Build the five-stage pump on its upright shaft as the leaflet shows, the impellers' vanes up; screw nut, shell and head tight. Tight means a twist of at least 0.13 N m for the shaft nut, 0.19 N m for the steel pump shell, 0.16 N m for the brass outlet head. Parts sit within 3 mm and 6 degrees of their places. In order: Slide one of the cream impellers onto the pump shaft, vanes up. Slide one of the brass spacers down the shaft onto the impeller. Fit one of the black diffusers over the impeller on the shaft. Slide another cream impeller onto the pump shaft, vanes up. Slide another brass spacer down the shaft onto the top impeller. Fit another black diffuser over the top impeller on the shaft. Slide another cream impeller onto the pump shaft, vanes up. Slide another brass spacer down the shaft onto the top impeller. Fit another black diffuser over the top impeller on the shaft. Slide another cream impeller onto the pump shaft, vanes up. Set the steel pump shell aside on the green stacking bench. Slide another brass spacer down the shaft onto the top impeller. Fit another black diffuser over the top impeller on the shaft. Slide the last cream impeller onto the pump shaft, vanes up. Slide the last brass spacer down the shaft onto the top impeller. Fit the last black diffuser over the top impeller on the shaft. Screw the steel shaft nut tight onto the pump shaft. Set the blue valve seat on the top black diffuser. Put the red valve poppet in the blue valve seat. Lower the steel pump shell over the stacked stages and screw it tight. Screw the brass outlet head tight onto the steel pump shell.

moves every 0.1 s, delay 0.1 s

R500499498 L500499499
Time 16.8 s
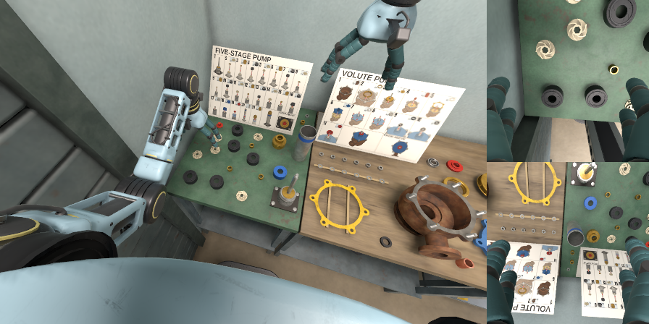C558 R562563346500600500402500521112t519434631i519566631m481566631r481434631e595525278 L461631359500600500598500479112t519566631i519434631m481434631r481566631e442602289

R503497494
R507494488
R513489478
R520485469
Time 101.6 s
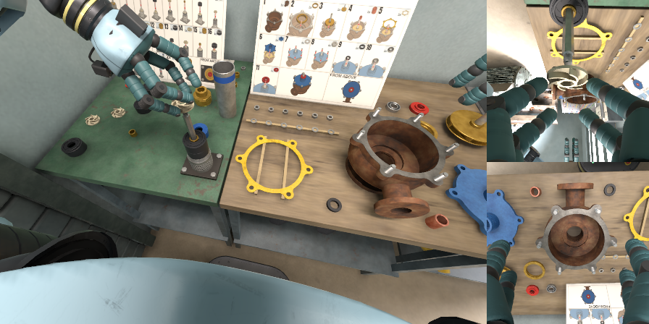C558 R592540302500600500402500521112t519434631i519566631m481566631r481434631e620519240 L475554320566574488519500598038t518526631i519472631m481480630r481520630e384543283

L499509499
L499511499
L500512499
L500514499
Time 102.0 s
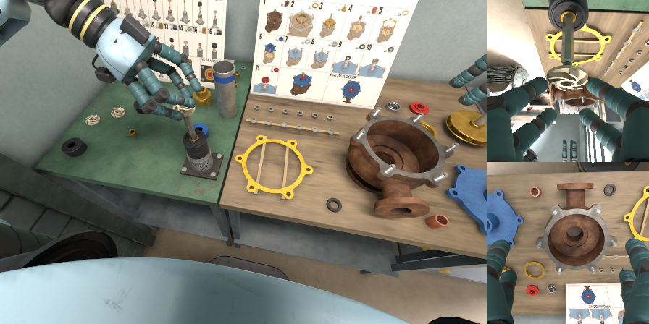C558 R592540302500600500402500521112t519434631i519566631m481566631r481434631e620519240 L475557320566574489517500599038t518526631i519472631m481480630r481520630e383544282

L500516499
L500521499
L500528499
L500533499
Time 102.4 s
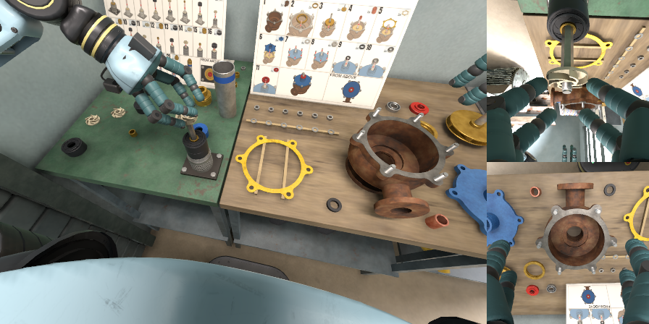C558 R592540302500600500402500521112t519434631i519566631m481566631r481434631e620519240 L475563320566574489517500599038t518526631i519472631m481480630r481520630e382545280

L500533499
L500530499
L500525499
L500519499
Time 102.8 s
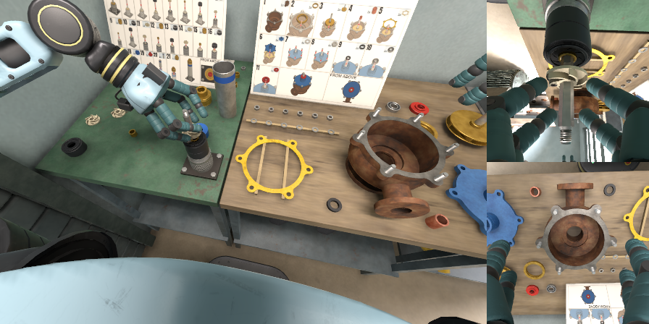C558 R592540302500600500402500521112t519434631i519566631m481566631r481434631e620519240 L475574320566574489517500599038t518526631i519472631m481480630r481520630e381546278

L500512499
L500506499
hold
hold
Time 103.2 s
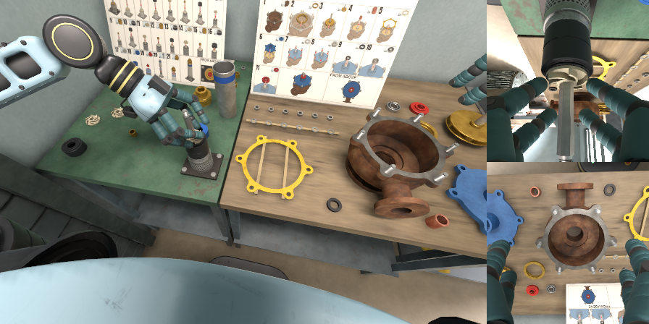C558 R592540302500600500402500521112t519434631i519566631m481566631r481434631e620519240 L475578320566574489517500599038t518526631i519472631m481480630r481520630e381547277

Li499505499
L500499499t500499500i500502500
L500498499t500501500i500499500m500499500r500501500
L500496499t500503500i500497500m500496500r500504500
L500489499t500505500i500495500m500494500r500506500
L499479499t500508500i500492500m500489501r500511501
L496468501500499500500t500505500i500497500m500490501
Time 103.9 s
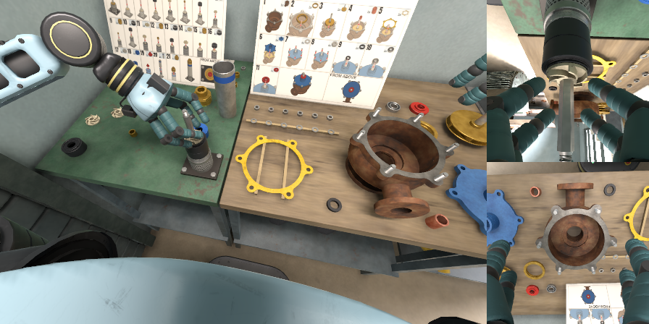C558 R592540302500600500402500521112t519434631i519566631m481566631r481434631e620519240 L475576320566574489517500599043t518529632i519469631m481478630r481523630e381547278

L491461503500498501500r500507501
L484463507500497502500r500504500
L475471511501496503500i500502500m500498500
L465485516501495503500i500501500
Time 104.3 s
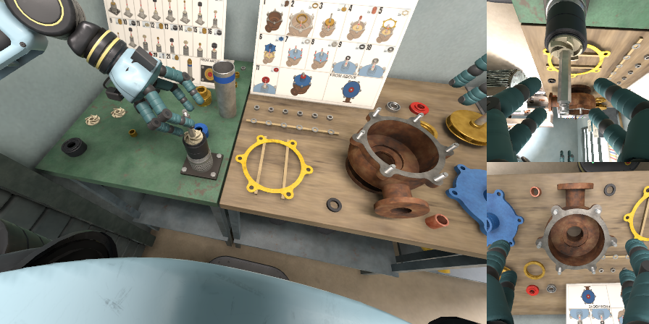C558 R592540302500600500402500521112t519434631i519566631m481566631r481434631e620519240 L472565322565575490515500599052t518534632i519466631m481468631r481532631e381545278

L456499521501494504500
L450514524500493505500
L448525525500492506500
L448533525500492507500
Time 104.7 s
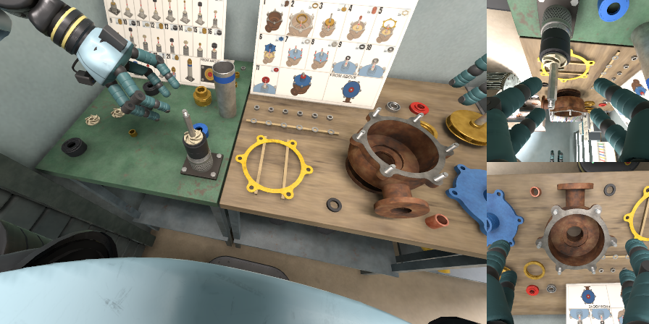C558 R592540302500600500402500521112t519434631i519566631m481566631r481434631e620519240 L459563328563578495508500600051t518534632i519466631m481468631r481533631e379545274

L449538524500492507500
L450542523500492506500
L451544522501492506500
L453546522501492506500
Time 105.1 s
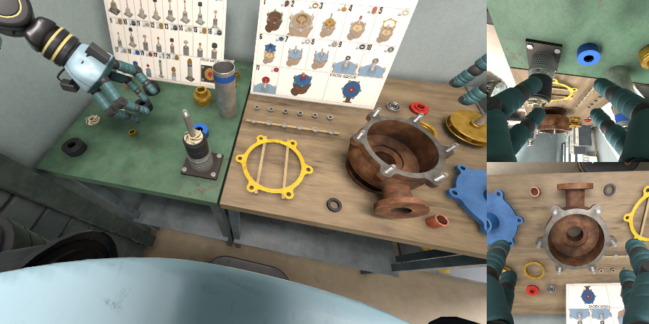C558 R592540302500600500402500521112t519434631i519566631m481566631r481434631e620519240 L442575337558582500499501600051t518534632i519466631m481467631r481533631e378545269

L455547521500492506500
L460545519500493506500
L465542516500494505500
L474534511500496504500
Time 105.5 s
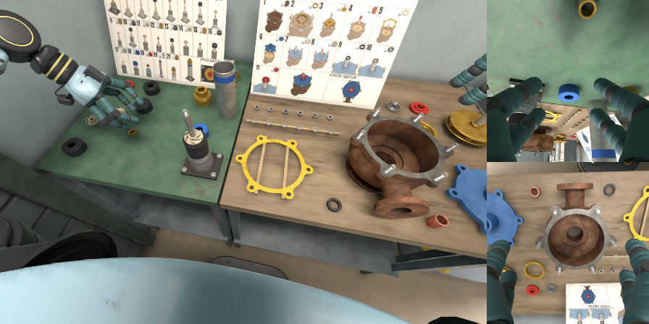C558 R592540302500600500402500521112t519434631i519566631m481566631r481434631e620519240 L428588344554584504492501600051t518534632i519466631m481467631r481533631e378546268

L482526508501497503500
L490516503
hold
hold
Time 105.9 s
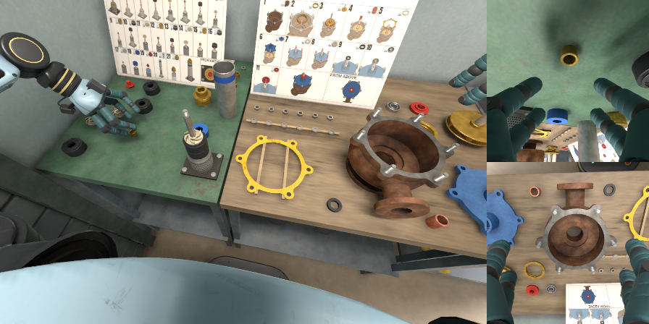C558 R592540302500600500402500521112t519434631i519566631m481566631r481434631e620519240 L420600348550586506487500599051t518534632i519466631m481467631r481533631e378547270

hold
hold
L500504500t500495499i500505499m500505500r500495500
L500509500
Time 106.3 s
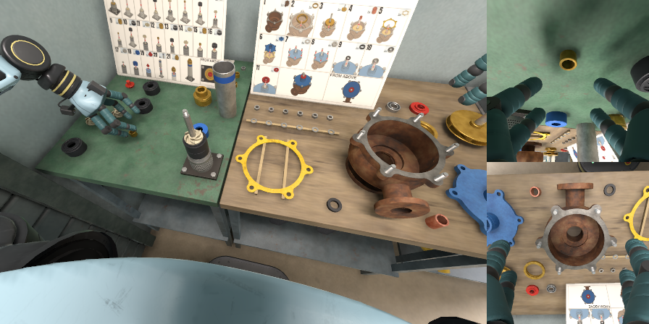C558 R592540302500600500402500521112t519434631i519566631m481566631r481434631e620519240 L419600348550586507487500599051t518534632i519466631m481467631r481533631e378547269

L500515499t500495500i500505500
L500518499t500495500i500505500m500505500r500495500
L500517499t500495500i500504500m500505500r500495500
L500514499i500505500
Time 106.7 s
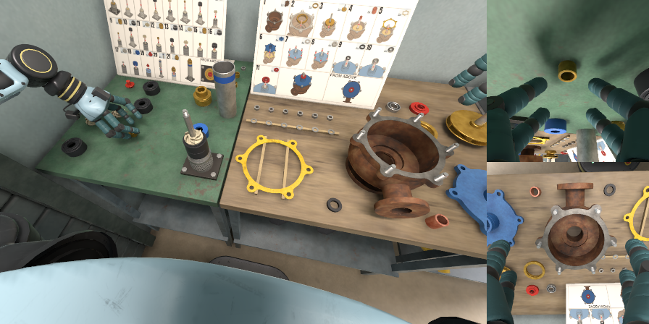C558 R592540302500600500402500521112t519434631i519566631m481566631r481434631e620519240 L419605349550586507487500599038t518527631i519472631m481473631r481527631e378547270

L500508499500500501500t500497499i500505499m500504499r500496499
Lt500499500i500503500m500501500r500498500
Lt500497499i500504499m500505499r500495499
Lt500501500i500499500m500499500r500501500
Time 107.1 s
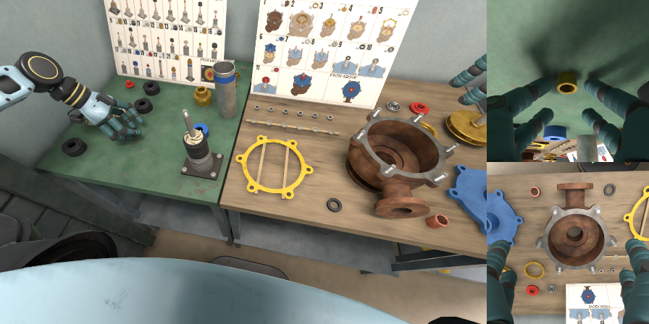C558 R592540302500600500402500521112t519434631i519566631m481566631r481434631e620519240 L419608349549587507487500599030t518523631i519477631m481477631r481523631e378548270

Lt500497499i500504499m500505499r500496499
Lt500501501i500499501m500498501r500502501
Lt500490501i500510501m500510501r500490501
Lt500490501
Lt500498499i500504499m500504499r500496499
Lt500495498i500509497m500509497r500491497
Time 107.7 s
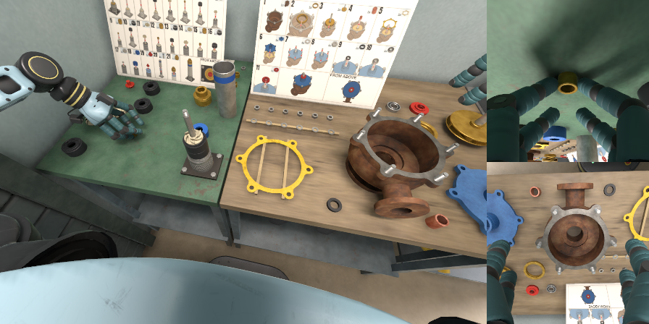C558 R592540302500600500402500521112t519434631i519566631m481566631r481434631e620519240 L419608349549587507487500599017t518516632i519483632m481485631r481515631e378548270

Lt500493496i500514494m500512495r500489495
Li500513496
Lt500492498i500512496r500492497
hold
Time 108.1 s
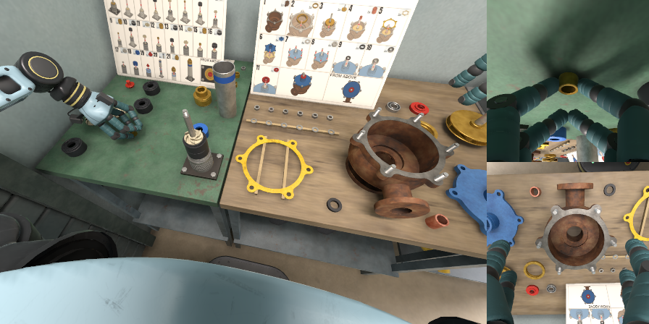C558 R592540302500600500402500521112t519434631i519566631m481566631r481434631e620519240 L419608349549587507487500599015t518516630i519485631m481494628r481507628e378548270

hold
L502490498
L504480497
L512467494
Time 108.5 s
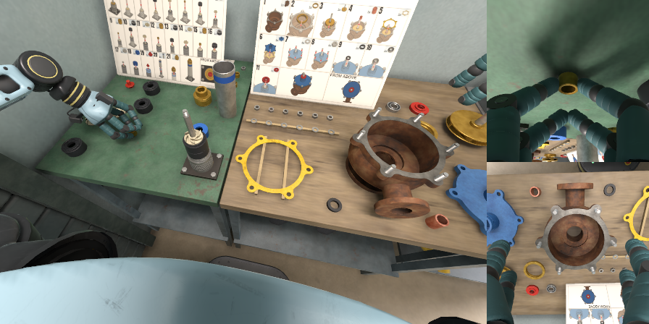C558 R592540302500600500402500521112t519434631i519566631m481566631r481434631e620519240 L419608348549587507487500599015t518516631i519485631m481494628r481507628e378548270

L520459489
L531453484500501500500
L538451480500502499500
L544451478499503499500
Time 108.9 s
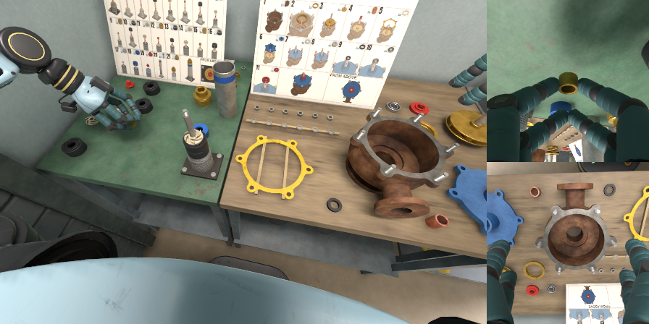C558 R592540302500600500402500521112t519434631i519566631m481566631r481434631e620519240 L426594345549587507487499599015t518516631i519485631m481494628r481507628e377546268

L547452477
L549454475499503500500
L550456474
L551457474500503499500
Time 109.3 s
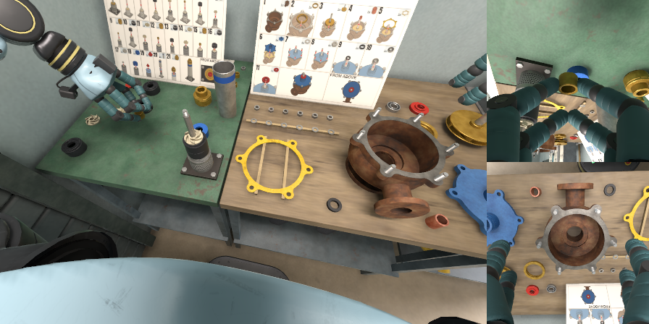C558 R592540302500600500402500521112t519434631i519566631m481566631r481434631e620519240 L442578338549587506489500599015t518516631i519485631m481494628r481507628e378545269

L551458474500503499500
L552459473500503499500
L552461473499503499500
L549465475e519496535
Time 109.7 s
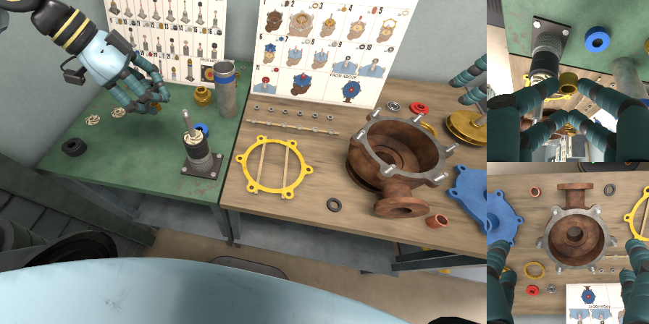C558 R592540302500600500402500521112t519434631i519566631m481566631r481434631e620519240 L459564329549587505492499600015t518516631i519485631m481494628r481507628e380545276

L544470477499502499500e519493533
L535479481500502499500
L526487486500502499500
L515493491
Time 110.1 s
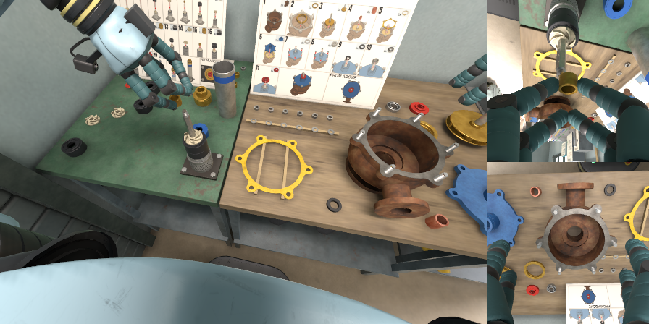C558 R592540302500600500402500521112t519434631i519566631m481566631r481434631e620519240 L473555322549587503494500600015t518516631i519485631m481494628r481507628e386543287

hold
L502499498
hold
hold
L499502499
